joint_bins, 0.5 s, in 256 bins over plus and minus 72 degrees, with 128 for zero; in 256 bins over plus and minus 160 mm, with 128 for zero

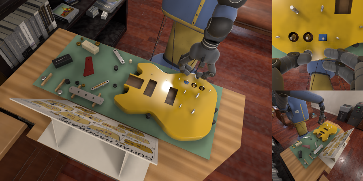R joints 121 0 -106 109 -65 24 -80, 573 214 74, 1 0 -100, 16 -99 0, 24, tips 0 -24 159, 15 22 161, -15 22 160. Torso joints 550. Base. Camera 1154 244 716, -47 -24 -85, -56 82 8

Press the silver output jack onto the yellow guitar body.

127 127 127 127 128 127 128 40 128 128 128 128 128 128 128 128 128 128 128 128 128
